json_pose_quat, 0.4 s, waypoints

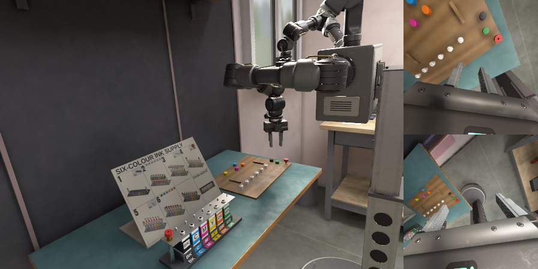R 420 -280 431, 0 -1 -100, -42 -91 1, 110. L 355 38 157, 0 1 -100, -77 -63 0, 38. Base. Camera -133 1209 606, 61 -74 -28, -78 -61 -10
{"right": {"position": [0.420, -0.280, 0.431], "rotation": [0.003, 0.976, -0.216, 0.001], "gripper": 0.110}, "left": {"position": [0.355, 0.038, 0.157], "rotation": [0.002, -0.904, 0.427, 0.002], "gripper": 0.038}, "base": [0.000, 0.000, 0.000]}

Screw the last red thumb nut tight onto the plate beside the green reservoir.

{"right": {"position": [0.420, -0.280, 0.430]}, "left": {"position": [0.352, -0.056, 0.101], "rotation": [0.000, -0.911, 0.413, -0.001]}}
